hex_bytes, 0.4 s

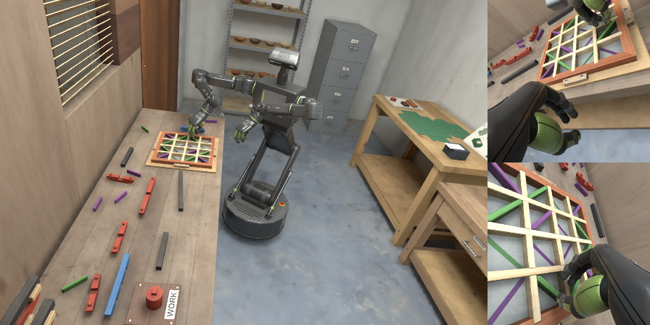R -161 916 1651, -17 98 14, -64 0 -77, 18, tips 15 30 125, 24 64 126, 6 62 126, -10 41 60, -22 41 54. L 111 891 1596, 1 100 0, 89 -1 46, 16, tips 15 -32 125, 24 -63 126, 6 -63 125, -10 -40 66, -21 -39 60. Base. Camera 984, 8 54 83, 99 -14 0

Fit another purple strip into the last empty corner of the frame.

7B87FA6E2800800800D318008008008008008008008008008027FF8257FC802817800800800800800800D39800800800800800800800800800800800800800800800800800800
